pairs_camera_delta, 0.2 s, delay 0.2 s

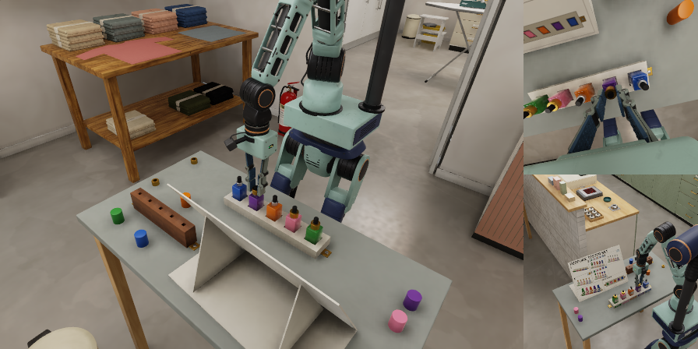R -15 33 982, -2 82 58, -77 -38 51, 24. Base. Camera 701, 2 -81 -58

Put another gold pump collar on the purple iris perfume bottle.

position x=+0 y=+8 z=+6 rotation rx=-0.1 ry=+0.0 rz=+0.0 grip=-11
